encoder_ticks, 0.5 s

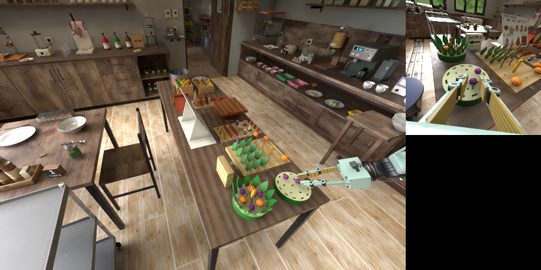R joints 9 65 86 48 77 -155, 778 136 55, -35 79 -51, 91 41 0, 36. Torso joints 153. Base. Camera 48 260 788, 62 45 -64, 59 -80 0
2145,2782,3028,2595,2928,285,36,153,0,0,2048

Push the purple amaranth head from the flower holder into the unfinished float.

2088,2656,3132,2508,2716,361,41,153,0,0,2048
